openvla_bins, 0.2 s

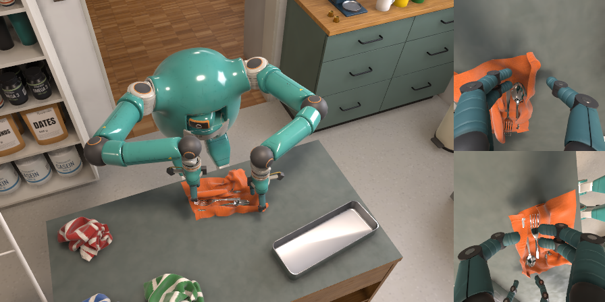R -111 140 1391, 0 64 76, -6 -76 64, 26, tips 0 -22 130, 12 21 131, -12 21 130. L 110 172 1420, 1 65 76, 18 74 -64, 56, tips 0 37 145, 12 -36 147, -12 -36 147. Base. Camera 2101, -1 -66 -76

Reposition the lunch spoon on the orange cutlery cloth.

128 128 128 128 128 128 52 128 128 128 128 128 128 128 128 128 110 121 132 128 135 136 114 128 128 128 128 128 128 128 128 128 128 128 128
